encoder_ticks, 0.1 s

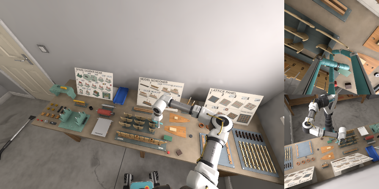R joints 103 43 -108 97 -85 78 -22, 530 -151 67, 0 -1 -100, -27 -96 0, 32, tips 0 53 154, 6 4 198, -6 3 198. Torso joints 310. Camera 112 -12 1029, 62 -3 -78, -6 -100 0
3216,2537,822,3151,1076,2935,1802,32,0,53,154,6,4,198,-6,3,198,310

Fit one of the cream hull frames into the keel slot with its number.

3239,2541,835,3155,1094,2961,1800,29,0,53,154,-5,3,195,4,2,195,310
